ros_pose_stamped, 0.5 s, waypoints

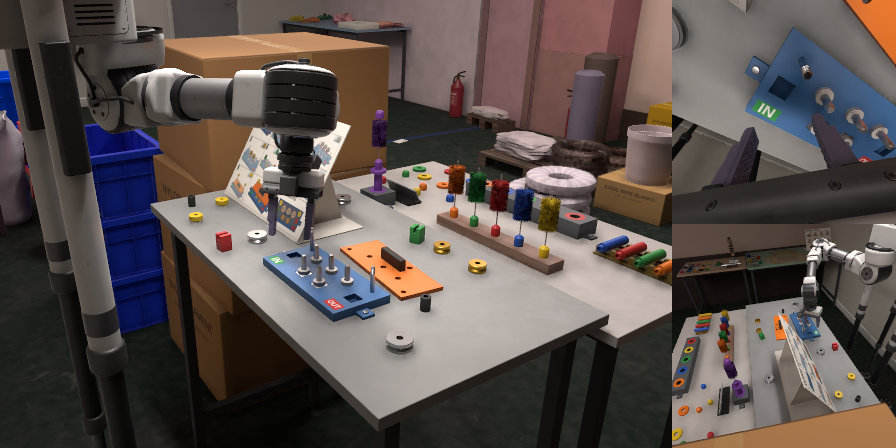R 505 -52 79, -17 -10 -98, 71 -70 -5, 60. Base. Camera -27 -1035 550, 50 78 -38, 84 -55 0
pose: {position: {x: 0.5048, y: -0.0520, z: 0.0790}, orientation: {x: 0.916, y: 0.389, z: -0.101, w: 0.014}}
gripper: {position: 0.0598}
base: {forward: 0.0000, left: 0.0000, turn_left: 0.000}

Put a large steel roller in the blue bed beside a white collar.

pose: {position: {x: 0.5076, y: 0.0987, z: 0.0574}, orientation: {x: 0.837, y: 0.547, z: -0.003, w: 0.000}}
